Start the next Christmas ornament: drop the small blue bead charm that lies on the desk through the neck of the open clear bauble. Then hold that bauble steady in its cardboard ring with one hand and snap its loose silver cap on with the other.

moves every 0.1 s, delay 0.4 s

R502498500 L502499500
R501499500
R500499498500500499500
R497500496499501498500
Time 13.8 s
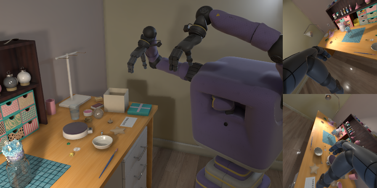C521 R496580554501600500426501433083t517489604i526592607m507592607e525586625 L538555470500600500574500567083t517511604i526408607m507408607e616534444

R494501494499502497500
R492502492498503495500
R489504490498504493500
R486506488498504492500
R483508487498505492500
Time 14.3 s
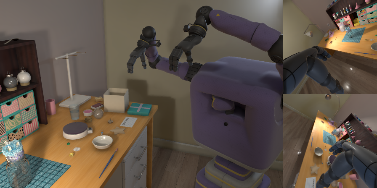C521 R495581553503600500425502433083t517489604i526592607m507592607e524586624 L538555470501600500574500567083t517511604i526408607m507408607e616534444

R481510486499507491500
R479512485499509491500
R477514485499510491500e490491487 Le499501500
R474516486500511491500e490489485
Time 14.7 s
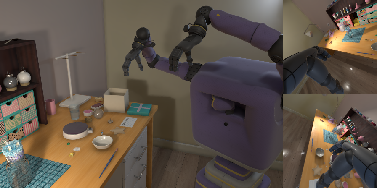C521 R489583548514599496422509438083t517489604i526592607m507592607e520584621 L538555470501600500574500567083t517511604i526408607m507408607e616534444

R471519488501514491500e489489483
R470522491503515491500e491489484
R469522494503516493500e491489484
R468522499504517495500e491489483
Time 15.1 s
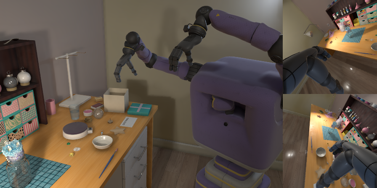C521 R480590541527596492417520449083t517489604i526592607m507592607e516581615 L538555470500600500574500567083t517511604i526408607m507408607e616533444

R467522504505518496500e492488483
R466520509506519498500e493487483
R466518514507519500500e494486483
R467514520507519502500e496485485
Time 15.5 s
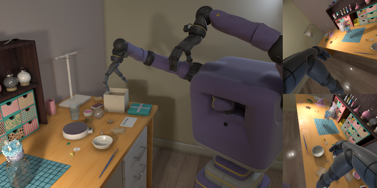C521 R465600538537592489410533471083t517489604i526592607m507592607e512576608 L538555470500600500574500567083t517511604i526408607m507408607e616534444

R467509525507519504500e497486486
R468505528508519506500e498487486
R471501531508518507500e498488487
R473495533507517508500e499487488
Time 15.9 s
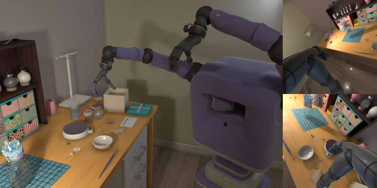C521 R449609542537592487407537501083t517489604i526592607m507592607e510570602 L538555470500600500574500567083t517511604i526408607m507408607e616533444

R475490534507516508500e499487487
R478487533507514508500e499489487
R482485531507512509500e499490489
R485484528506511508500e500493491
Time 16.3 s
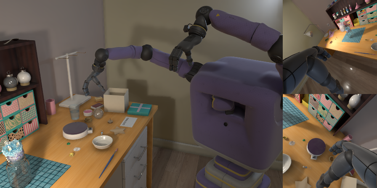C521 R434612555525596489409527531083t517489604i526592607m507592607e509564597 L538555470501600500574500567083t517511604i526408607m507408607e616534444

R488483524505509507500e499493490
R492485521504508507500e500493493
R495487516503506506500e500495495
R497491511502503503500
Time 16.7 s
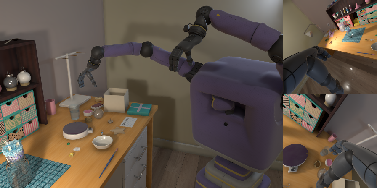C521 R423606570510599495415511551083t517489604i526592607m507592607e509560593 L538555470501600500574500567083t517511604i526408607m507408607e616534444

R499493505501502502500
R501497502
hold
hold
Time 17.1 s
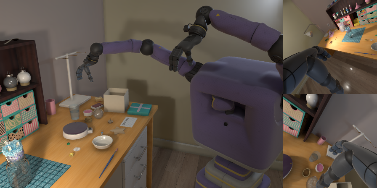C521 R419601578501600499420501560083t517489604i526592607m507592607e510557592 L538555470500600500574500567083t517511604i526408607m507408607e616533444

hold
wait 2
R504497500
R505496500
hold
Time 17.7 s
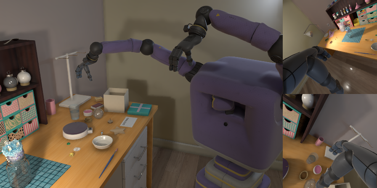C521 R418600579500600500421500561083t517489604i526592607m507592607e510557592 L538555470501600500574500567083t517511604i526408607m507408607e616533444

hold
hold
R502500499 L501501499e496506498
R501505499e496508496 L501506499e490516494
R501512499e495515498 L501513499e486525491
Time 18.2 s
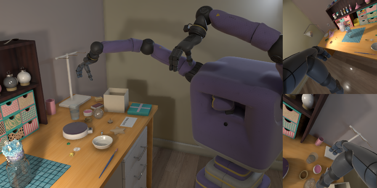C521 R419600579500600500421500561083t517489604i526592607m507592607e510557593 L538555470501600500574500567083t517511604i526408607m507408607e616533444

R501518499501500499500e495522500 L500518499e484531491
R501522499e495525502 L500522499e483534490
R502525499e495524503 L501524499501500500500e484534489
R502521499e496522502 L502522500e486530491
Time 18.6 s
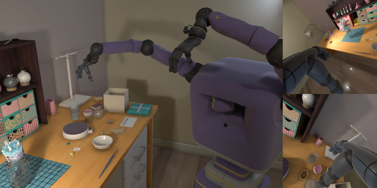C521 R419603579500600500421500561083t517489604i526592607m507592607e510560593 L538558470500600500574500567083t517511604i526408607m507408607e613539441

R502518500e496522502 L502519499500500500500e488527493
R502516500e496521501 L502517500e489524495
R502516500e496521501 L502516500e489524496
R502517499e496522501 L502517500e488525496
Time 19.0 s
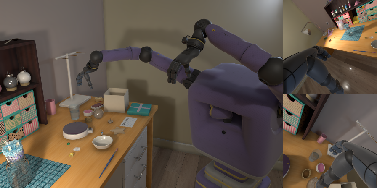C521 R418614578501600501421500561083t517489604i526592607m507592607e508571595 L537569469501600501574499567083t517511604i526408607m507408607e607554436

R502517500e496523501 L502517500e488525496
R502518500e496523501 L501518500e489525496
R503519500e496525502 L502519500e491523495
R503520500e496527502 L502520500e493521494
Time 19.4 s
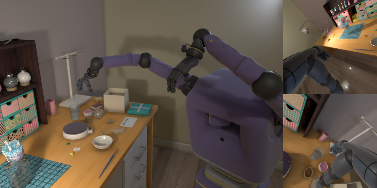C521 R418622578500600501421500562083t517489604i526592607m507592607e507580597 L537577469501600501574499567083t517511604i526408607m507408607e602564434

R502519500e495528502 L502519500e494519495
R502517500e495527501 L503518501e495517495
R502517500499499500500e496526501 L503517501e496516495
R503517500e496528502 L503517501e496516496
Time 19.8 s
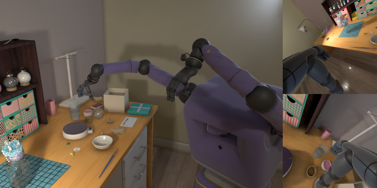C521 R418632578500600501421500562083t517489604i526592607m507592607e506592599 L537586469501600501574499567083t517511604i526408607m507408607e598574431

R503513501e496529501 L503514501e495515497
R504507501e497521500 L504508502e497511499
R504501501e498508499 L504502502499500501500
Re498500498 L503498501
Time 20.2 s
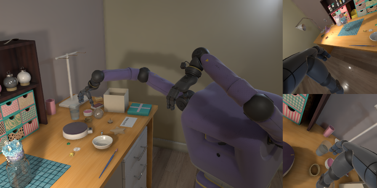C521 R418640578501600500421500561083t517489604i526592607m507592607e505605601 L538595469501600501574499567083t517511604i526408607m507408607e597581429

L502498501500500500500
R501501500500500500500 L500501499
hold
hold
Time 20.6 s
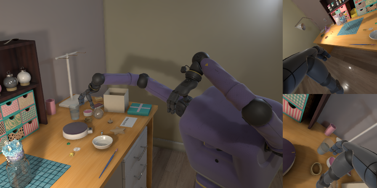C521 R419642579500600500421500561083t517489604i526592607m507592607e505611602 L539597470500600500574501567083t517511604i526408607m507408607e597583429

hold
hold
R502499500
hold
hold
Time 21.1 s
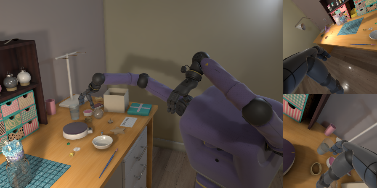C521 R419642579500600500421500561083t517489604i526592607m507592607e505611602 L538597470500600500574500567083t517511604i526408607m507408607e597583429

R502503501t500504501i500495500m500495500
R502509501t500511501i500488500m500488500
R501517501i500488500m500488500
R500523502t500508500i500489500m500489500
R500528502t500508501i500496500m500498500
R500528502t500504500i500497500m500497500
R501525502t500510501i500494500m500497500 L502499500
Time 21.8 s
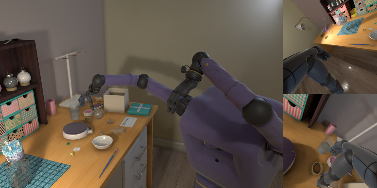C521 R419647579500600500421500561069t517498606i526582607m507582607e505613603 L538597470500600500574500567083t517511604i526408607m507408607e596583429

R501520502t500501500i500498500m500498500
R502515501t500507500i500494500m500497500
R502510501t500497500i500501500m500501500
R502507501
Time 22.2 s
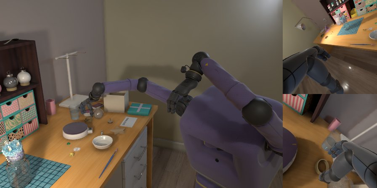C521 R418659580500600500421500561056t517505606i526576607m507576607e504620604 L538597470500600500574500567083t517511604i526408607m507408607e596583429

R502504501
Rt500498499
hold
R503498500
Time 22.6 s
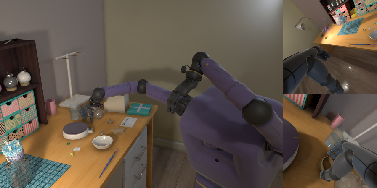C521 R417665580500600500421500561053t517507606i526575607m507575607e504622604 L538597470500600500574500567083t517511604i526408607m507408607e597583429

hold
hold
hold
hold
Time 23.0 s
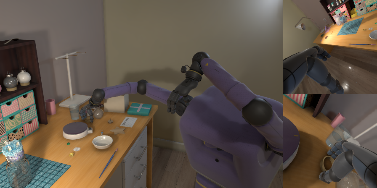C521 R417666580500600500421500561056t517505605i526576607m507576607e504622604 L538597470500600500574500567083t517511604i526408607m507408607e597583429

hold
R502497501
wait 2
R503498501
hold
Rt500506500i500495500m500495500
hold
Rt500506500i500495500m500495500
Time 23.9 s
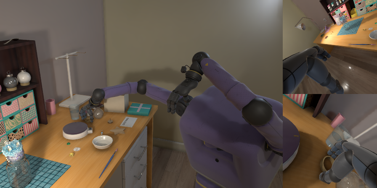C521 R417666580500600500421500561056t517505605i526576607m507576607e504622604 L538597470500600500574500567083t517511604i526408607m507408607e597583429

Rt500505500i500495500m500495500
Rt500504500i500495500m500495500
Rt500499500i500495500m500500499
Ri500495500m500501500
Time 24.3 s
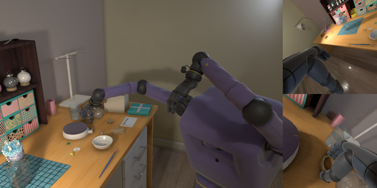C521 R417666580500600500421500561047t517509605i526572607m507572607e504622605 L538597470500600500574500567083t517511604i526408607m507408607e597583429

Ri500495500
Ri500495500
Ri500494500
hold
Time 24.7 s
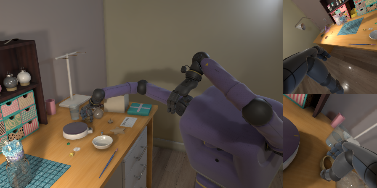C521 R417666580500600500421500561043t517510605i526569607m507569607e504622605 L538597470500600500574500567083t517511604i526408607m507408607e596583429

hold
hold
hold
Ri500497499
Rt500504500m500498499
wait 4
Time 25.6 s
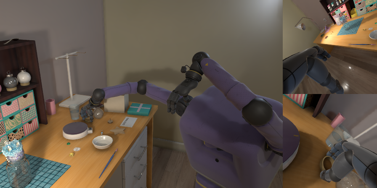C521 R417666580500600500421500561043t517509605i526567607m507567607e504622605 L538597470500600500574500567083t517511604i526408607m507408607e596583429

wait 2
R502492501
R503486501
R504475499
R507468495
R517470484500498500500
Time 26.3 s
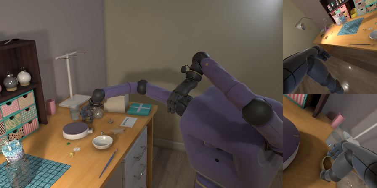C521 R417666580500600500421500561042t517509605i526567606m507567606e504622604 L538597470500600500574500567083t517511604i526408607m507408607e596583429

R527478473500495500500
R532488466500494500500
R535495464500494500500
R536499463500494500500
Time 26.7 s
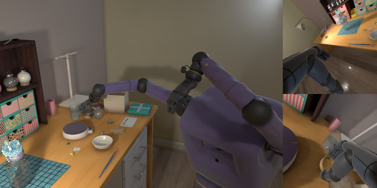C521 R419655578500600500421500561042t517509605i526567606m507567606e505619605 L538597470500600500574500567083t517511604i526408607m507408607e597583429

R536500463500495500500
R536499463500495500500
R535498464500494500500
R535499464499494499500
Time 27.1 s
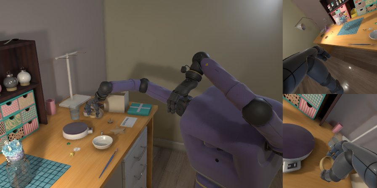C521 R433651563500600500416500554042t517509605i526567606m507567606e506621606 L538597470500600500574500567083t517511604i526408607m507408607e596583429

R535499463499494499500
R535499463500494500500
R535499463500494500500
R535499463499495500500
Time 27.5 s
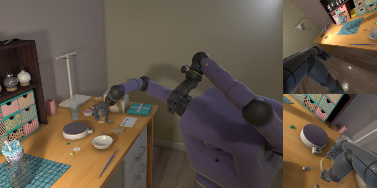C521 R448652547499600501411499546042t517509605i526567606m507567606e505613604 L538597470500600500574500567083t517511604i526408607m507408607e596583429

R534500463499495500500
R532504465500495500500
R528509470500495500500
R518518481
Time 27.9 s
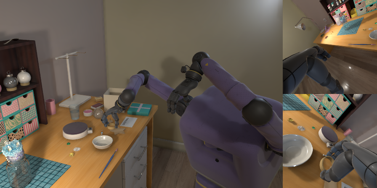C521 R464653530500600501407500538042t517509605i526567606m507567606e504600594 L538597470500600500574500567083t517511604i526408607m507408607e596583429

R507523493
R501519500
R501512501
R501507501
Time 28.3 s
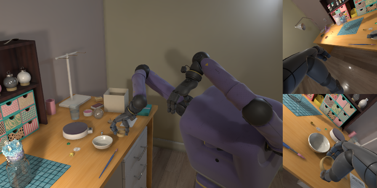C521 R477657516500600501405499531042t517509605i526567606m507567606e502592582 L538597470500600500574500567083t517511604i526408607m507408607e596583429

R501504500
hold
hold
hold
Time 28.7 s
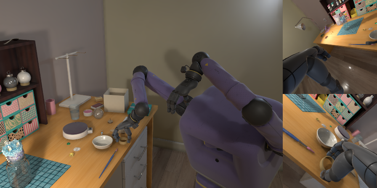C521 R477665515500600500405500531042t517509605i526567606m507567606e500593580 L538597470500600500574500567083t517511604i526408607m507408607e596583429

hold
hold
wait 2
R500499500
hold
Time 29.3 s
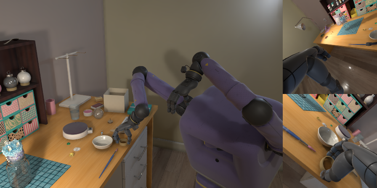C521 R477666515500600500405500531042t517509605i526567606m507567606e500594579 L538597470500600500574500567083t517511604i526408607m507408607e596583429

hold
R501498500
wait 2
R503498502
R505498503
R506499504
R506500503
hold
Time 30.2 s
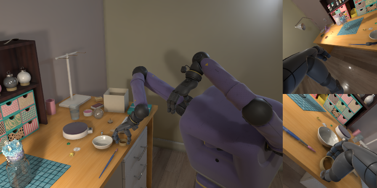C521 R477666515500600500405500531042t517509605i526567606m507567606e500594580 L538597470500600500574500567083t517511604i526408607m507408607e596583429

hold
hold
hold
hold
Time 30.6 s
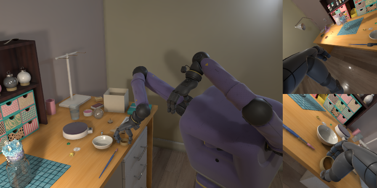C521 R479667516500600500405500531042t517509605i526567606m507567606e500594581 L538597470500600500574500567083t517511604i526408607m507408607e596583429

Rt500502500i500499500m500499500 L500501501501500501500
R501497501t500501500i500501500m500501500 L497504502503501503500e501502495
R501493501t500498500i500502500m500502500 L492509503507502505500e503502491
R502486500t500495500i500504500m500504500 L489513505509502506500e503505488
R501475500t500489500i500511500m500512500 L485518506512503508500e501509485
R500466503t500483499i500521500m500520500 L482521507514503509500
R496460510500503500500t500487499m500518500e509498515 L481522507515503510500
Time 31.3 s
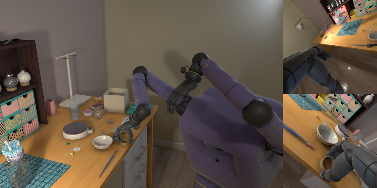C521 R479666517500600500405500531043t517509605i526567606m507567606e501594581 L537599471497600504575500566083t517511604i526408607m507408607e597583427

R490460519500507500500 L481522508514503510500
R483470530500512500500 L481522508514503510500
R478482539500515500500 L481522508514504510500
R476492542500516499500e505514520 L481523508514504509500
